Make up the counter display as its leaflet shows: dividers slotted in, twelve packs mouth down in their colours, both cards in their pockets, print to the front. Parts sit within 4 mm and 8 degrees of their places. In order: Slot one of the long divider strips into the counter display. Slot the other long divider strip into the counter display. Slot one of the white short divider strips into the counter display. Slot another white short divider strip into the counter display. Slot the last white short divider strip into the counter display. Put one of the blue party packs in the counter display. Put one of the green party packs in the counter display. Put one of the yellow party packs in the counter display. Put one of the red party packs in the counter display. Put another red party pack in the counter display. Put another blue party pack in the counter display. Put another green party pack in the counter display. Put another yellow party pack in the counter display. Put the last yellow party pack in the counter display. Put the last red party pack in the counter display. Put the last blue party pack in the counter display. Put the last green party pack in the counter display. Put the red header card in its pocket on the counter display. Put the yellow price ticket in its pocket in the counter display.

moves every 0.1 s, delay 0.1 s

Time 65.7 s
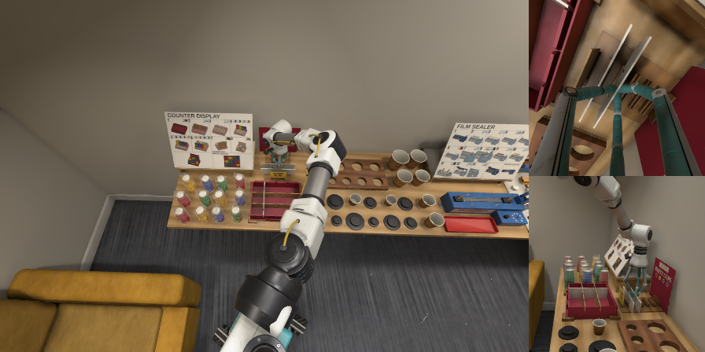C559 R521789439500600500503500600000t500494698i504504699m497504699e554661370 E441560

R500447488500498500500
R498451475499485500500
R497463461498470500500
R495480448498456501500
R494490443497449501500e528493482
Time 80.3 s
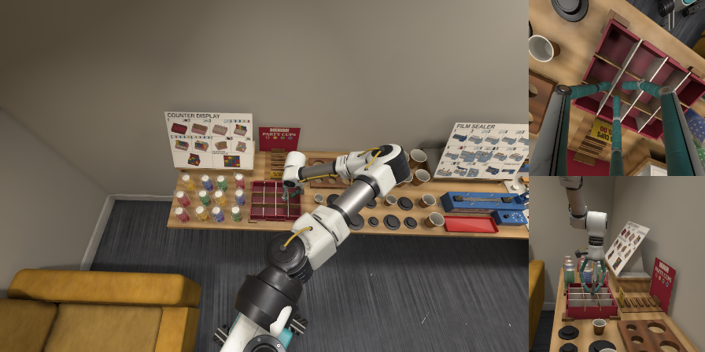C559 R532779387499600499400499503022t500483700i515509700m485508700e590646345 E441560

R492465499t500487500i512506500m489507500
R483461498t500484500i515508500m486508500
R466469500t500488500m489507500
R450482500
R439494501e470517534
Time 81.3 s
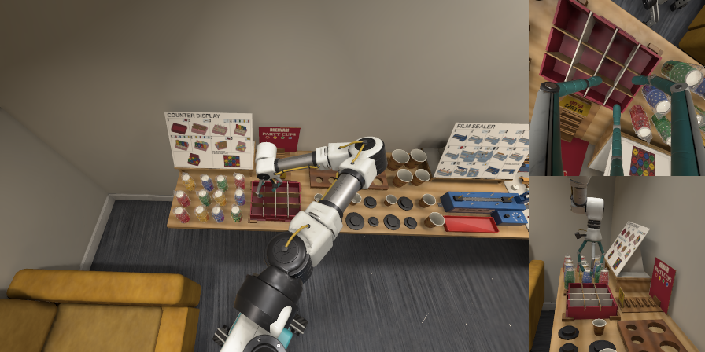C559 R498766388499600499400499503062t500463700i532519700m468518700e573653360 E441560

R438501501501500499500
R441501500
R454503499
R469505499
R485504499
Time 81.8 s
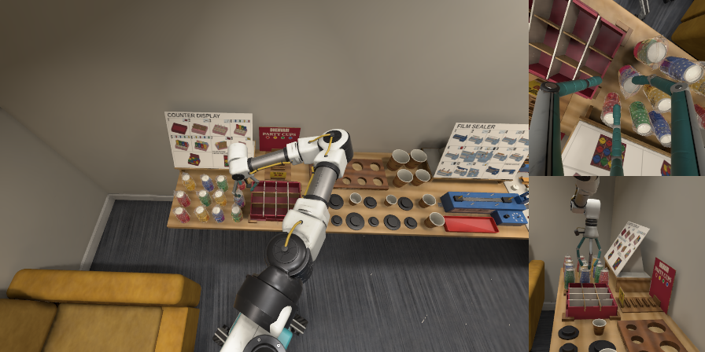C559 R475767388501600500400501503062t500463700i532519700m468518700e558658369 E441560

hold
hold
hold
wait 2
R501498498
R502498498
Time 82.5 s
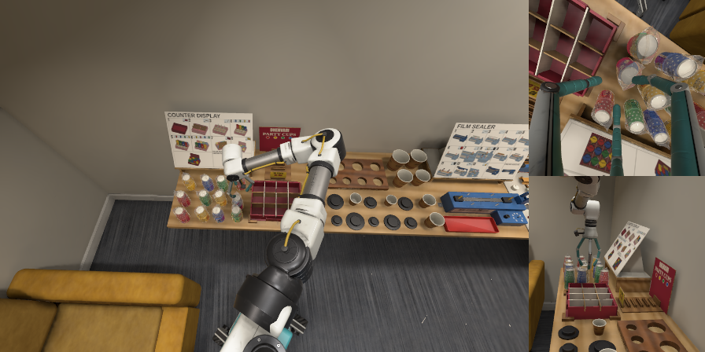C559 R471769389500600500400500503062t500463700i532519700m468518700e554659371 E441560

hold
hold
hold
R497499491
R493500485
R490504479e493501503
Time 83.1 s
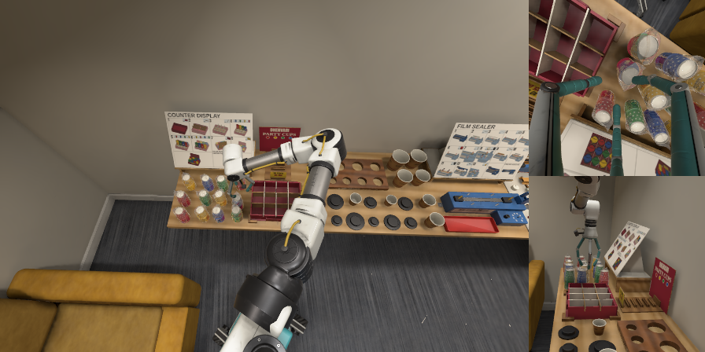C559 R472769388500600500400500503062t500463700i532519700m468518700e554659371 E441560

R489510479e490502504
R492519484e489503504
R496526491
R500526496
R501521498
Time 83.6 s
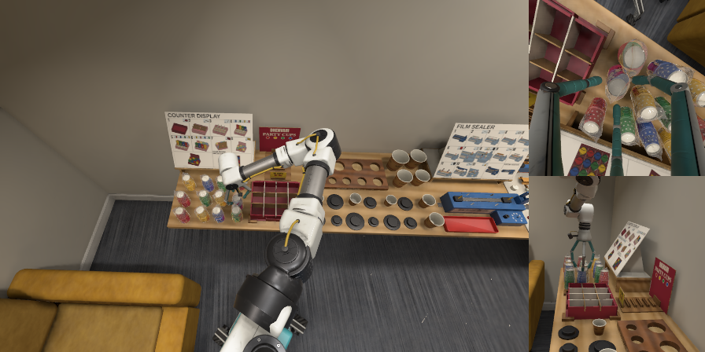C559 R468775382500600500400500503062t500463700i532519700m468518700e550661373 E441560

R501512499
hold
hold
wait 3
R499498499
hold
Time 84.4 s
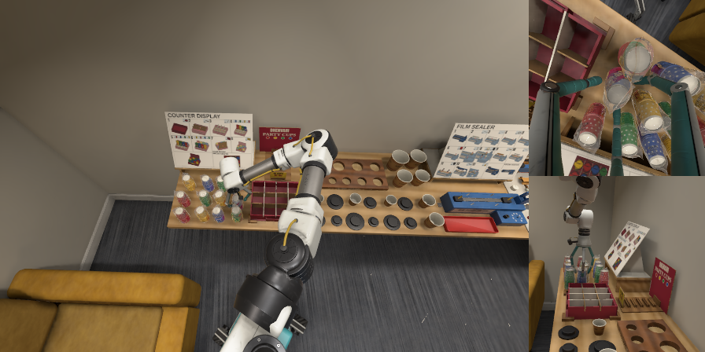C559 R468781382500600500400500503062t500463700i532519700m468518700e548663373 E441560

hold
Rt500506500i495497500m505497500
Rt500512500i490494500m510495500
Rt500512500i489494500m511494500
Rt500502499i497498499m503499499
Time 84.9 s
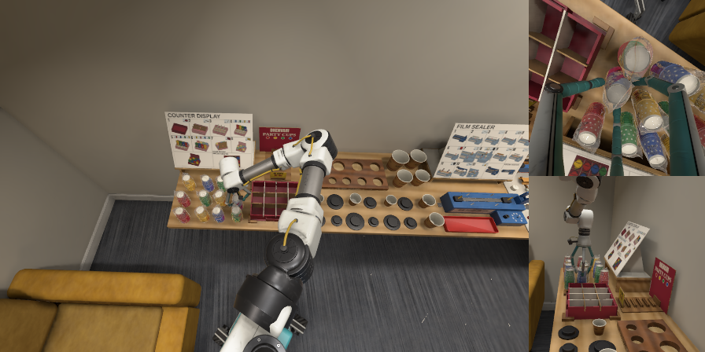C559 R468781382500600500400500503046t500471700i526515700m474515700e548663373 E441560

Rt500505498i492495498m507496498
Rt500510497i487492496m512493496
R500493498t500512497i486492496m514492496
R500484498
R503470499
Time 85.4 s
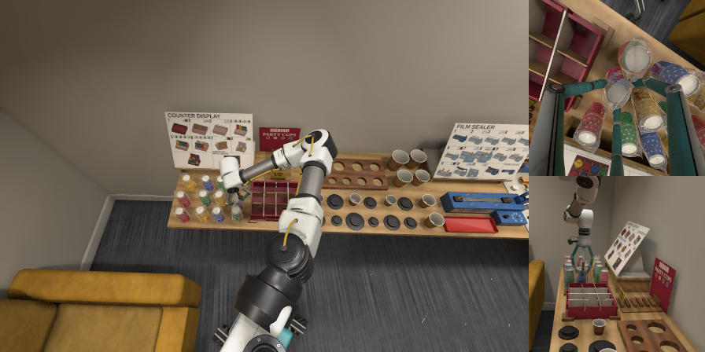C559 R468780382500600500400500503041t500474699i523514699m477514699e548663373 E441560

R508457500i487492496
R519453503t500509498
R532459506501500499500
R545472509502500498500
R553485511502500498500
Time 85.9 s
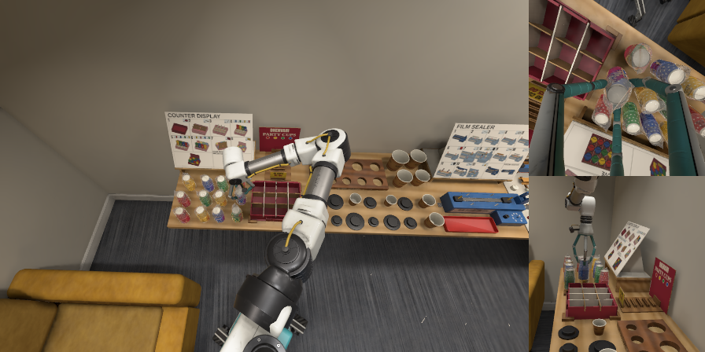C559 R477763384501600501400501503041t500474698i523514699m477514699e561657368 E441560

R556493513502500498500
R557498513502500497500
R557499513502500497500
R557499513502500497500e535494474
R557499513502500497500
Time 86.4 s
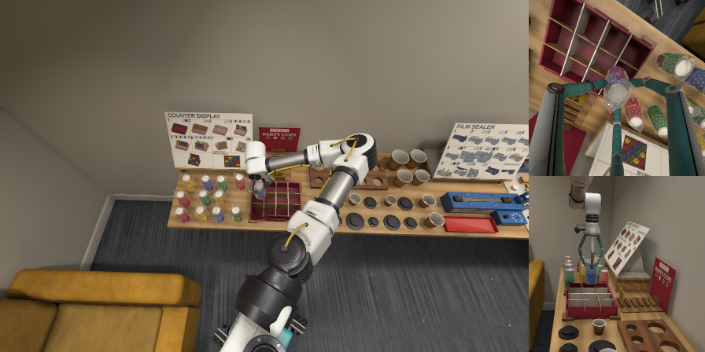C559 R499762390504600504400503503041t500474698i523514699m477514699e574652360 E441560

R557499512503500497500
R557499512503500497500
R557500512503500497500
R556500513e523491475
R554500512502500498500
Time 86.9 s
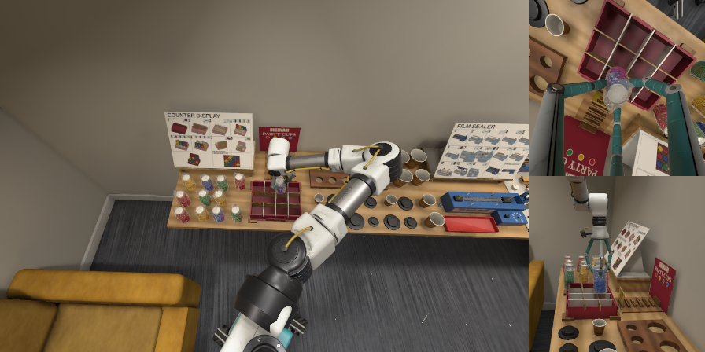C559 R526761397508599508400508503041t500474698i523514699m477514699e589647346 E441560

R545502510502500498500
R532507506
R517508503
R506506501
hold
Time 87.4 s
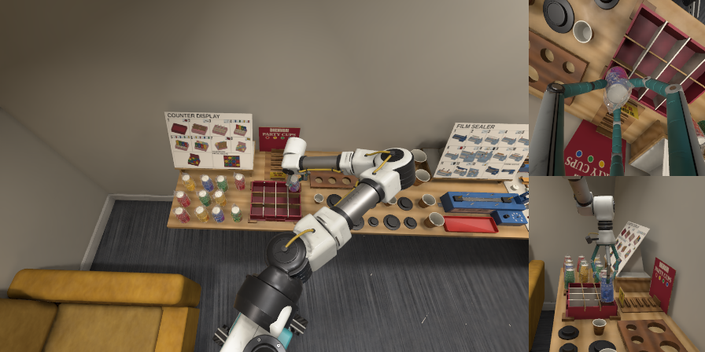C559 R539764401509599509400509503041t500474698i523514699m477514699e593645342 E441560

hold
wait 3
R499499499
R498499499
hold
hold
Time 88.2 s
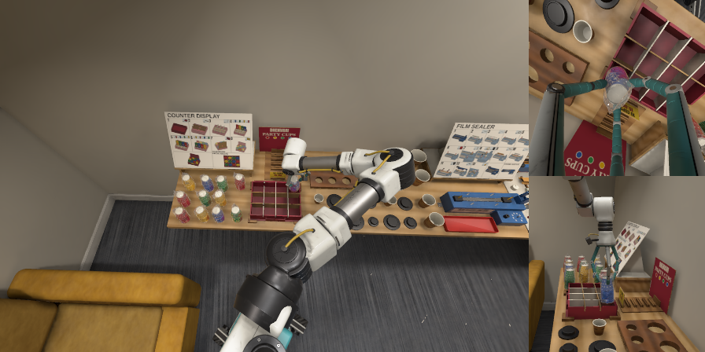C559 R539765401509599509400509503041t500474698i523514699m477514699e592645342 E441560

hold
R501502499500500501500i486491495m513492496
R501505498501500502500
R500507496
R498509495500500502500
R501517499497500504500
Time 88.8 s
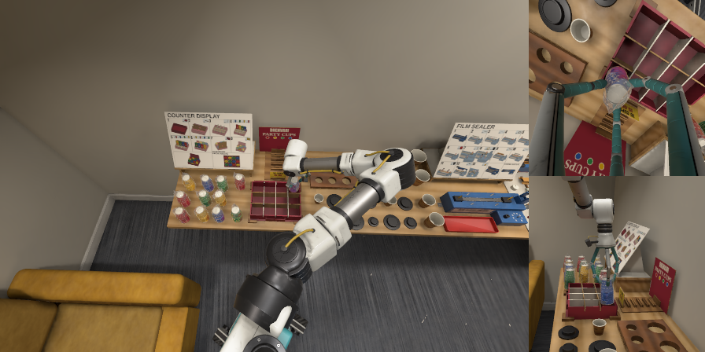C559 R538767400507599510400507503040t500474699i523513699m476513699e593645342 E441560

R506526505494500507500e494510509
R509531509493500508500
R507530508494500507500
R504520504496500504500
hold
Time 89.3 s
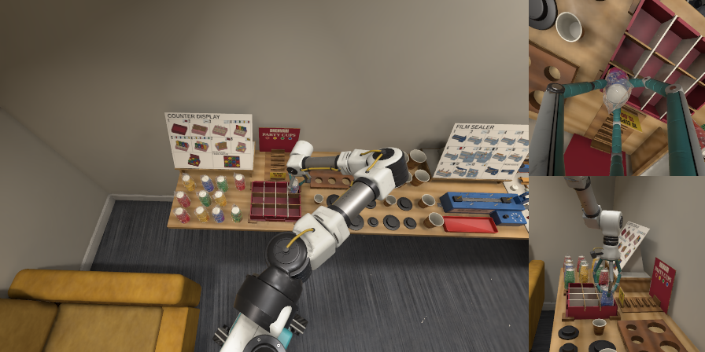C559 R540780402498600501400498503040t500474699i523513699m476513699e589650346 E441560

R500501499
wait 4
R500499498
R500500498
R500500498
hold
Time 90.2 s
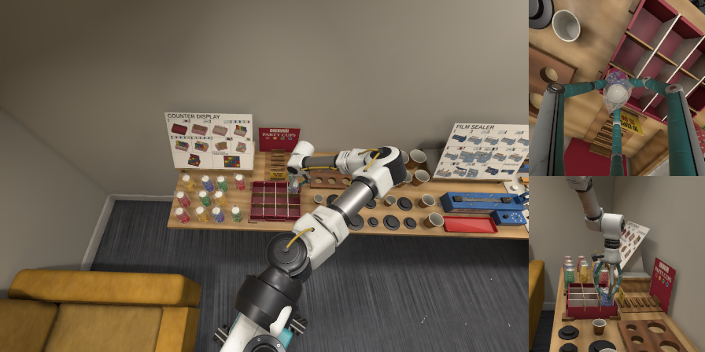C559 R541781402498600501400498503040t500474699i523513699m476513699e589650346 E441560

hold
Rt500504499i494496498m507496498
R500499498t500500501i500500501m500500501
Rt500499500i501500500m499500500
Rt500498500i501501500m499501500
Rt500498499i501501499m498501499
Rt500497500i502501500m498501500
Rt500492500i507504500m493504500
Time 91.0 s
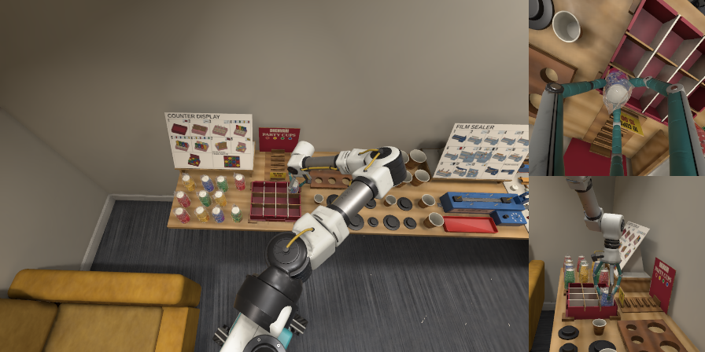C559 R541781402498600501400498503045t500472699i525515699m474515699e589650346 E441560

hold
hold
Rt500498501
R500492499
R500481499
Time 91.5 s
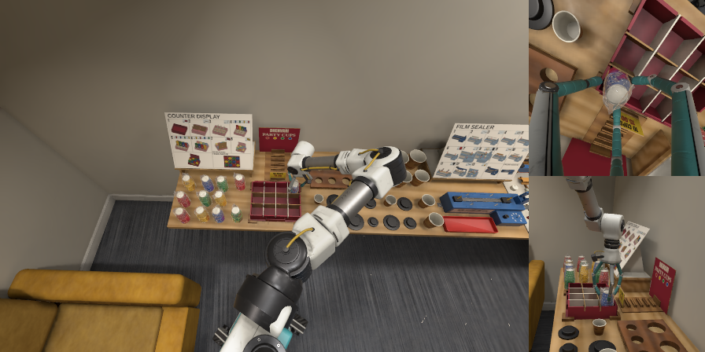C559 R541781402498600501400498503061t500464699i532519699m468518699e589650346 E441560

R494469496500501500500
R484460490500502500500e509496488
R469464483500506500500e505499494
R454477476500511499500e496504505
R442490472499515499500e486506518
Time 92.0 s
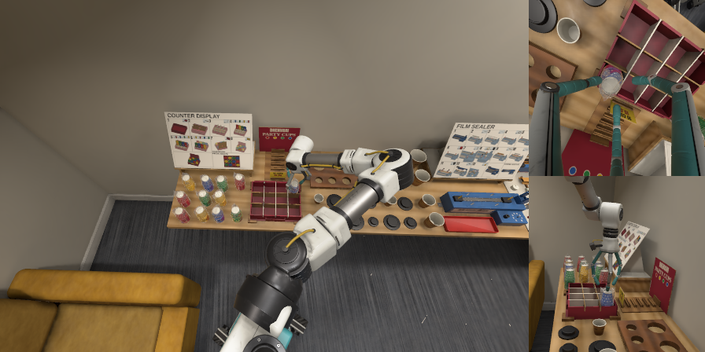C559 R536768400498600501400498506061t500463700i532519699m468518699e593647342 E441560

R437499469499517499500e479511525
R436500469499517500500
R436501468500517500500
R436501468500517500500
R436501468500517500500
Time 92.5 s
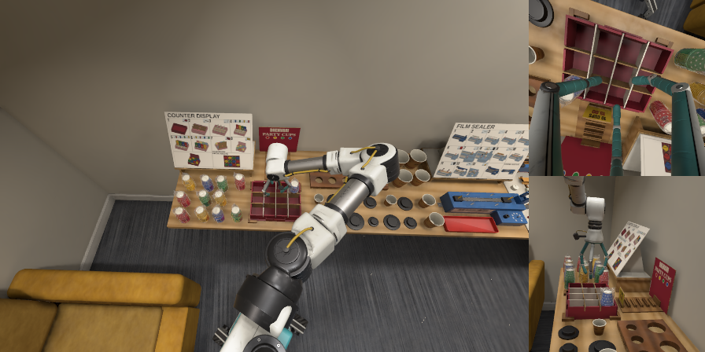C559 R508766386499600501405499531061t500463700i532519699m468518699e582651354 E441560

R436501468499518500500
R437500467499518500500
R437500468499518500500
R438500468500517500500
R446502472500515500500
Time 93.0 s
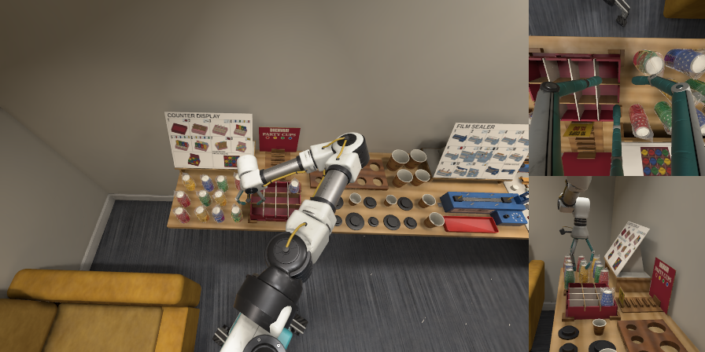C559 R481767372500600500417500555061t500463700i532519699m468518699e562657367 E441560

R460504479500511500500
R476505487500507501500
R489503493
hold
hold
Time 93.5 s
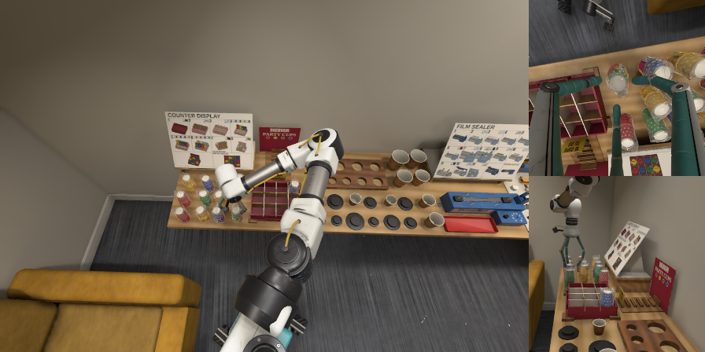C559 R468769366500600500425500566061t500463700i532519699m468518699e552660372 E441560

hold
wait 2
R501498499
hold
hold
R501498498
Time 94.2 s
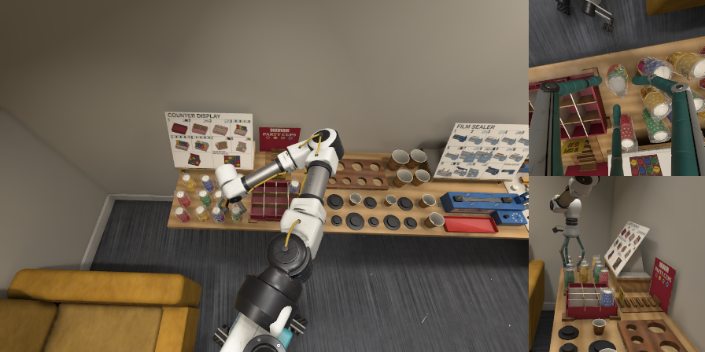C559 R468769366500600500424500566061t500463700i532519699m468518699e552660372 E441560

hold
hold
R500506499
R500513499
R500523499
R501526499
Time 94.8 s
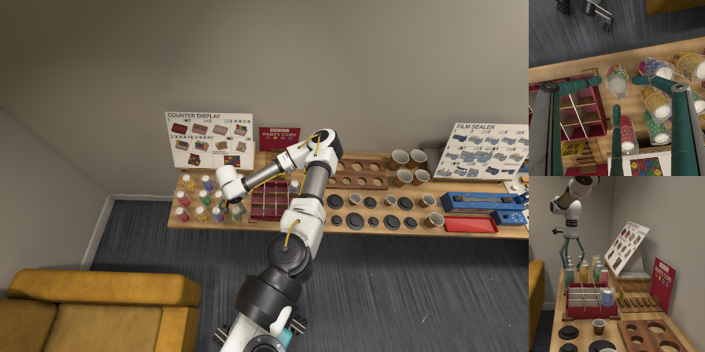C559 R468772366500600500424500566061t500463700i532519699m468518699e552661372 E441560

R501524499e490504503
R501519498
R500510499
hold
hold
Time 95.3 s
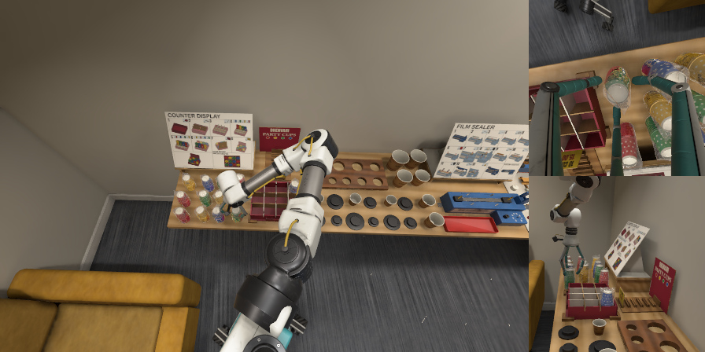C559 R468781366500600500424500566061t500463700i532519699m468518699e548663373 E441560

hold
Rt500503500i498499501m502499501
Rt500509500i494496501m507496501
Rt500512500i490494500m510494500
Rt500511500i490493500m511494500
Rt500504499i494496499m506497499
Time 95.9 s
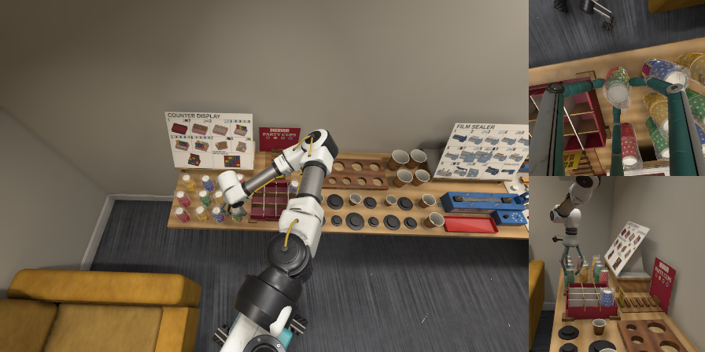C559 R468781366500600500424500566044t500473700i525515700m475514700e548663373 E441560

Rt500507498i490494497m510495497
R500497499t500511496i485492495m514492495
R500488499
R501476499
R505461501t500509498i487492496
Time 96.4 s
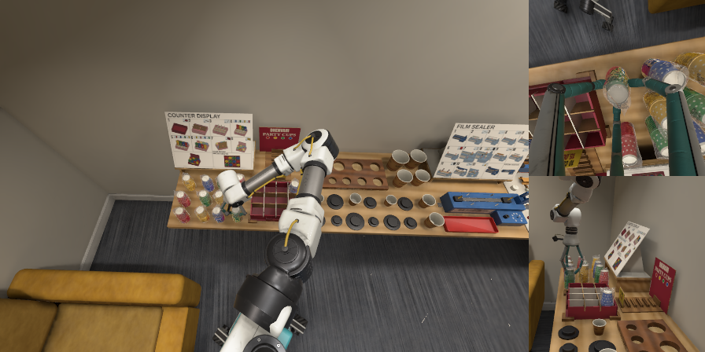C559 R468779366500600500424500566041t500475699i523514700m476514699e549663373 E441560

R511453505500500499500
R523455513501500499500
R536466521501500498500
R546480526502500497500
R550491529502500497500
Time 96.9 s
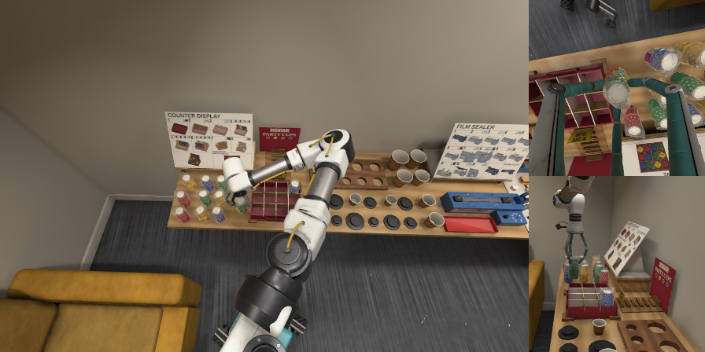C559 R479762373501600501424500566040t500475699i524514700m477513699e564656367 E441560

R550497530503500497500
R551499530503500497500e534493478
R551499530503500497500e531495479
R551499530503500497500e529496478
R551499530503500497500e524495479
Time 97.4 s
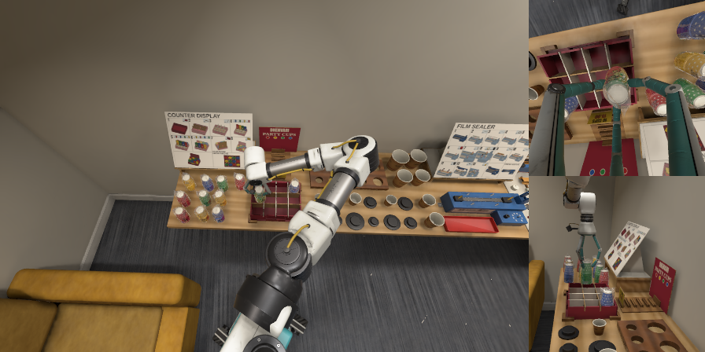C559 R499761385505600505424500565040t500475699i524514700m477513699e576653359 E441560

R551500530503500496500e523494481
R550499529503500496500e518494483
R546500527503500497500e517496484
R535504520e510496490
R522508513e504499496
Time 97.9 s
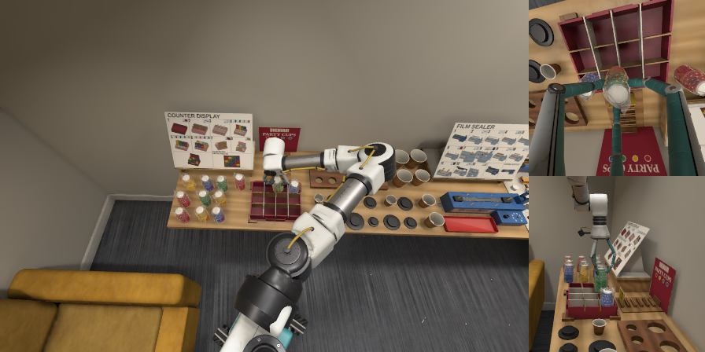C559 R520762399509599508424501565040t500475699i524514700m477513699e585651351 E441560

R510508505501500499500
hold
hold
hold
hold
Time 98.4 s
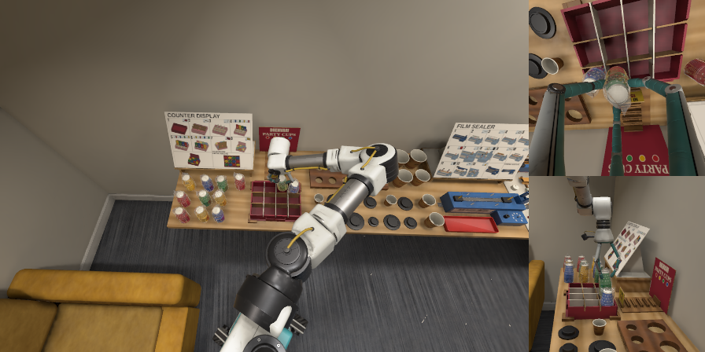C559 R524764401510599509424501565040t500475699i524514700m477513699e586651350 E441560

hold
hold
R498498499
hold
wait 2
R500499498
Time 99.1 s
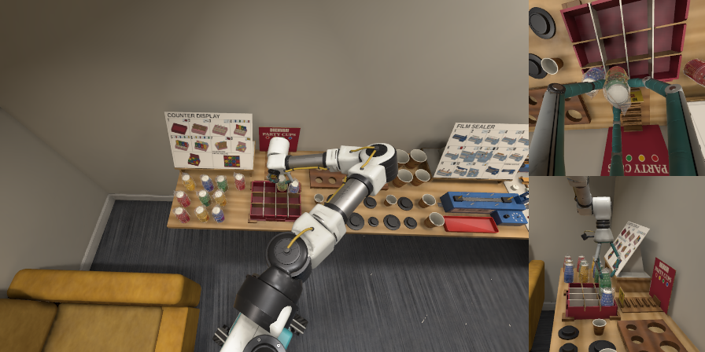C559 R523764401510599509424501565040t500475699i524514700m477513699e586651350 E441560

hold
R501501498500500501500
R502504497501500502500
R501507496
R498508493
R498513497499499503500
R503521502496500506500i486492495
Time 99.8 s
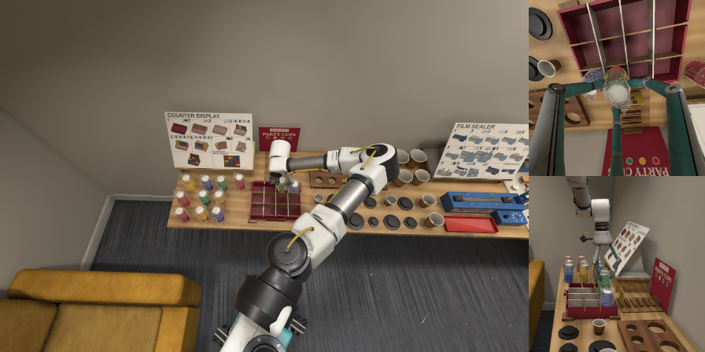C559 R523768400508599510424499565040t500475699i524514700m477513699e586651350 E441560

R509529507494500508500
R510531508493500508500
R507526506495500506500
hold
R501505500
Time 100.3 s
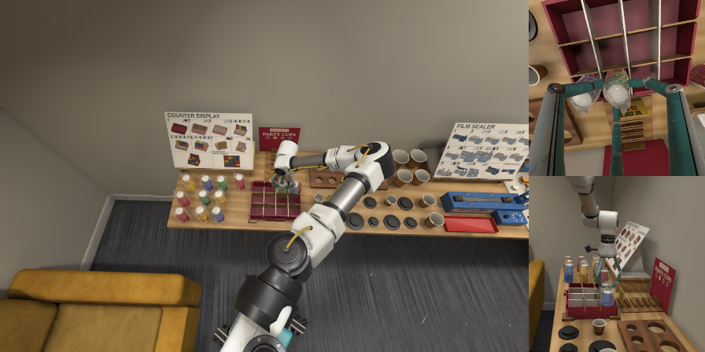C559 R525779402498600502424498566040t500474699i523514699m476513699e584652352 E441560

hold
hold
hold
Rt500504499i493496498m507496498
R500496498t500499500i500500501m500500501
R500486498i501500500m499500500
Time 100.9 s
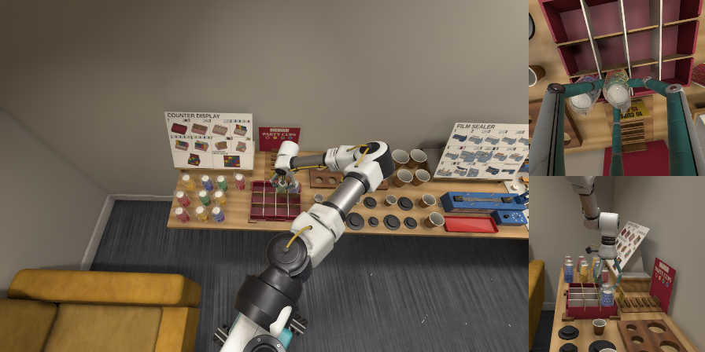C559 R525780402498600502425497566041t500474699i524514699m476513699e583652352 E441560

R498475498t500499500i501501500m499501500e507500493
R488464496t500498500i501501499m498501499e508501492
R475460494t500497500i502501500
R456470491t500491500i507504500m493504500
R442484489499500499500i506503500
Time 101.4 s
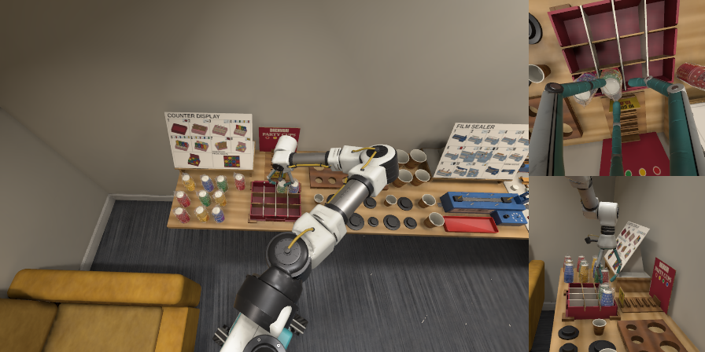C559 R518767401498600502425497566050t500469699i527516699m472515699e585652350 E441560

R433496487
R430500487i502501500
R431501486
R431500486
R431500485500500500500
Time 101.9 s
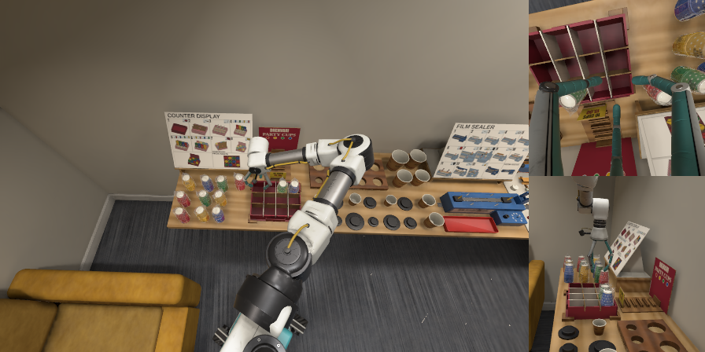C559 R492767396499600501425498566061t500463699i532519699m468518699e572655361 E441560

R430500486
R431500486499500499500
R431500486
R432500486e441507519
R435500486
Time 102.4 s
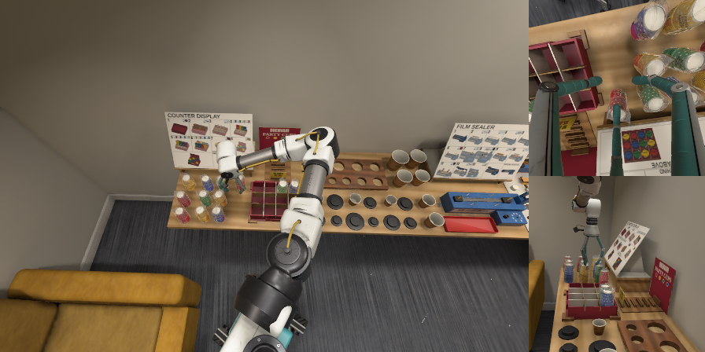C559 R463767390500600500425500566061t500463699i532519699m468518699e549659373 E441560

R449502489
R464504491
R482504495
R493501497
hold
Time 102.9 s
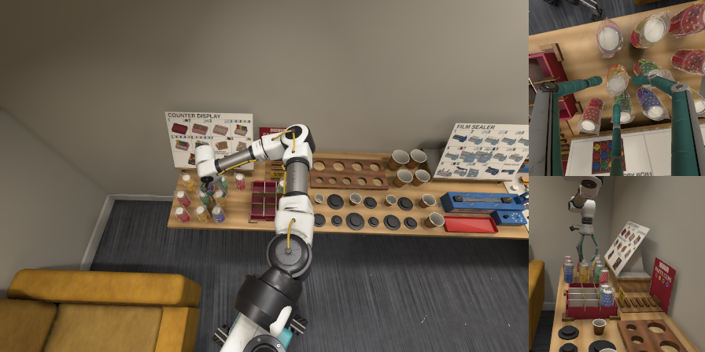C559 R446769387500600500425500566061t500463699i532519699m468518699e531661377 E441560

hold
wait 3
R502498499
hold
hold
R500499498
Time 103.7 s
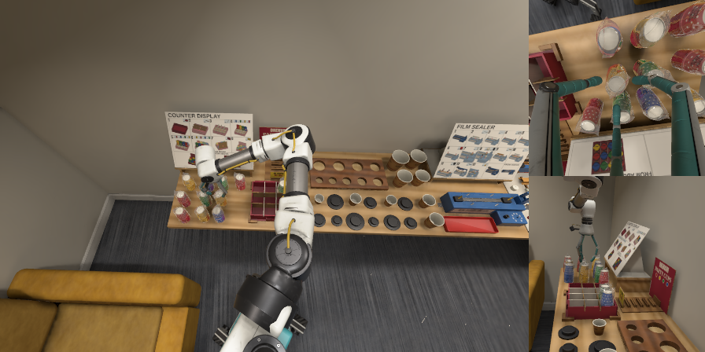C559 R446769387500600500425500566061t500463699i532519699m468518699e531662377 E441560

hold
R500499498
R500502499
R501509499
R501517498
R501524498
R500525498
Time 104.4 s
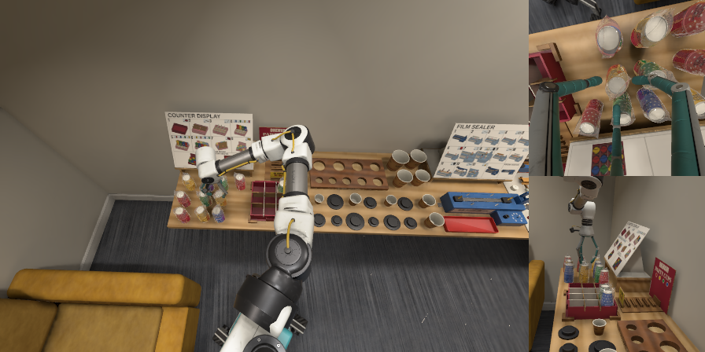C559 R446772387500600500425500566061t500463699i532519699m468518699e530663377 E441560

R501522498
R501515499
hold
hold
hold
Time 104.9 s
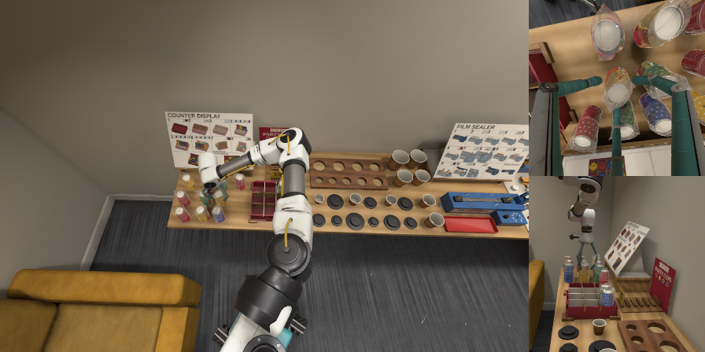C559 R446781387500600500425500566061t500463699i532519699m468518699e528666377 E441560

hold
Rt500505500i496497500m505498500
Rt500510500i491494500m510495500
Rt500511500i490494500m510494500
Rt500505500i495497500m504497500
Rt500502500i495498499m505497499
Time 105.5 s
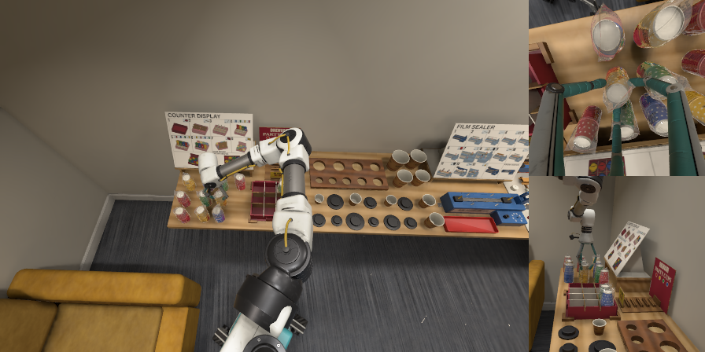C559 R446781387500600500425500566043t500473699i525514700m475514700e528666377 E441560

Rt500506498i490495497m510495497
Rt500509498i487493496m514493496
Rt500509497
R500493498t500508498
R500483498
R502469499m512493496
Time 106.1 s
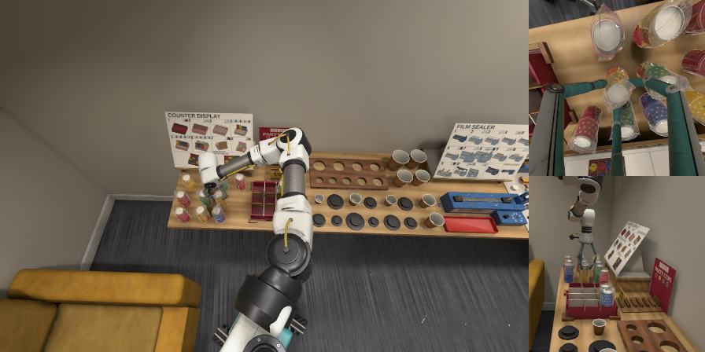C559 R446780387500600500425500566040t500474698i524514699m477514699e528666377 E441560

R508456501e516483500
R519452503500500499500
R533459506501500498500
R547472508
R554485510502500497500
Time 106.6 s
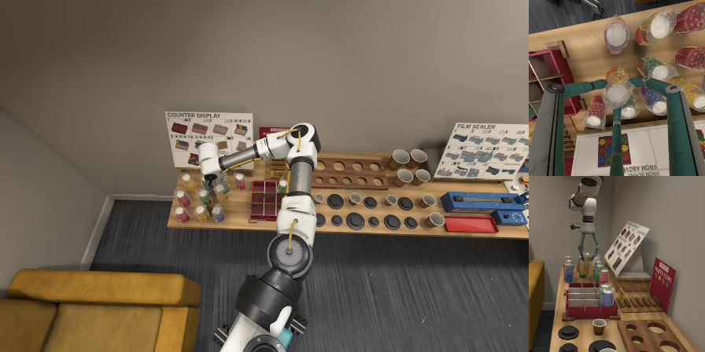C559 R451764388500600501425500566040t500474698i524513699m477513699e537659376 E441560

R558494511502500497500
R558498511503500497500
R558499511503500497500
R558499511503500497500
R558499510502500496500
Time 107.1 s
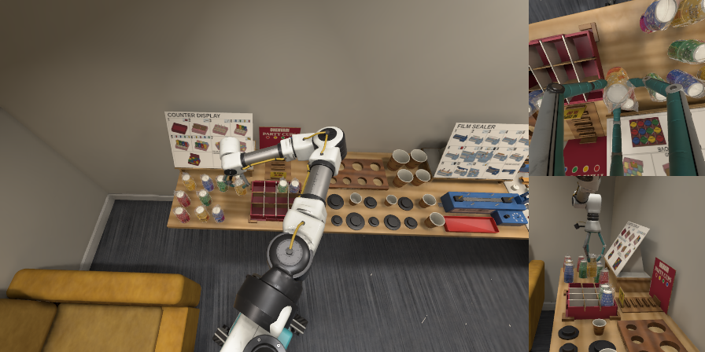C559 R475761394504600504425500566040t500474698i524513699m477513699e557657370 E441560

R558500511502500496500
R557500511502500496500
R555499511503500497500
R546502508
R532507505502500498500
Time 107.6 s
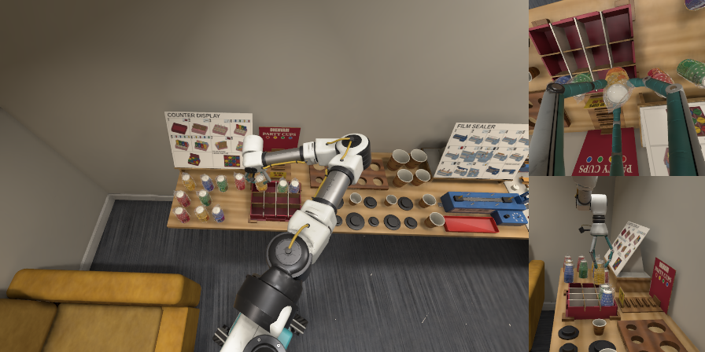C559 R502761400509599508425501566040t500474698i524513699m477513699e575654359 E441560

R517509502
hold
hold
hold
hold
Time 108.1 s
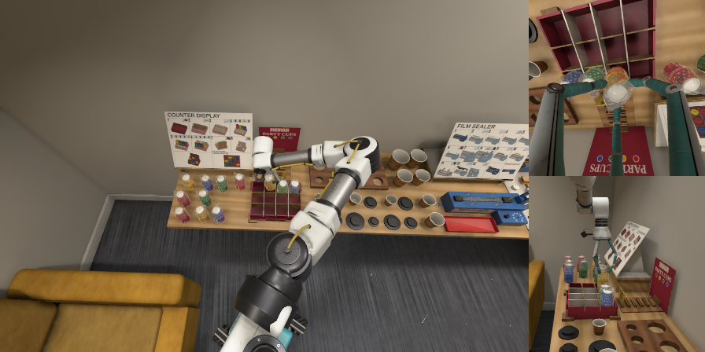C559 R508764402510599509425502566040t500474698i524513699m477513699e577654358 E441560

hold
hold
hold
R499499499500500501500
hold
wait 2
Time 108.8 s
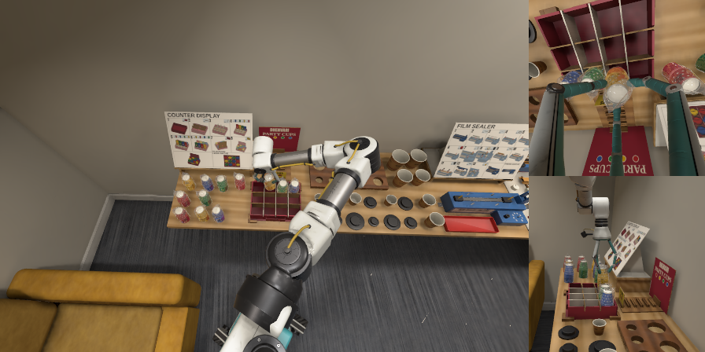C559 R508764402509599509425501566040t500474698i524513699m477513699e576654358 E441560

R501501497501500500500
R501504496501500501500
R499507494
R497509494
R501517499497500504500
R507526505494500507500
